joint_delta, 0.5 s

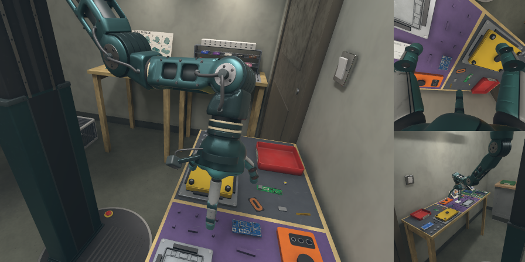R joints 17 37 59 -23 -88 -108, 563 -148 967, 1 27 -96, -2 96 27, 148, tips 0 -84 153, 73 42 153, -73 42 153. Torso joints 829. Base. Camera 598 -517 1305, -22 85 -48, 96 28 6

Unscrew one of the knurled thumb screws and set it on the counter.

R367315747535639183500m500500500 B500500500
